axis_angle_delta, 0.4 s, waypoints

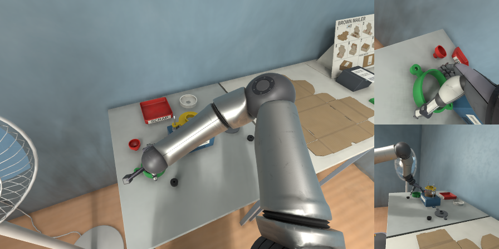R 468 -35 17, 0 0 -100, 100 -1 0, 81, tips 14 -18 100, 18 97 100, 3 96 102, -11 97 98. Base. Head -22 48. Camera 124 -31 581, 62 -26 -74, -38 -92 0

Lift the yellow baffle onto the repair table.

position: 0.0 -0.1 3.0; thumb: -0.1 0.1 0.0; index: 0.0 0.0 0.0; middle: 0.0 0.0 0.0; ring: 0.0 0.0 0.0
base: 0.0 0.0 0.0
head: 0.1 0.0
